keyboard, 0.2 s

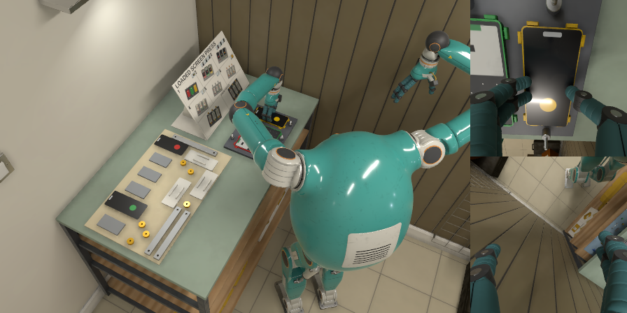R 666 1108 1166, 0 100 0, -97 0 -23, 126, tips 0 -75 146, 12 74 147, -12 74 147. L 168 1421 1358, 1 100 0, 46 0 89, 45, tips 0 31 146, 12 -30 146, -12 -30 147. Base. Camera 2262, 0 79 62, 100 0 0

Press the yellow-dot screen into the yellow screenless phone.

L> f4 x1
